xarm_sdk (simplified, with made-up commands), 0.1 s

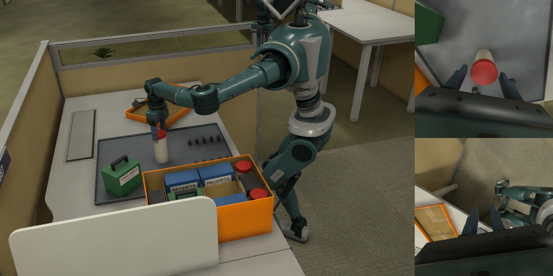R 274 -267 319, 1 0 -100, -100 0 -1, 26. L 466 409 143, 1 1 -100, 18 -98 -1, 71. Base. Camera -362 1485 949, 41 -74 -53, -89 -46 -4
right.set_servo_cartesian([274.3, -267.4, 318.6, -179.6, -0.2, -90.1])
right.set_gripper_position(199)
left.set_servo_cartesian([465.5, 409.3, 142.8, -179.4, -0.8, 10.4])
left.set_gripper_position(550)
base.move(0.0, 0.0, 0.0)

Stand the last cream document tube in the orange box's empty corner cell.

left.set_servo_cartesian([465.5, 409.2, 143.8, -179.4, -0.9, 10.4])
left.set_gripper_position(511)
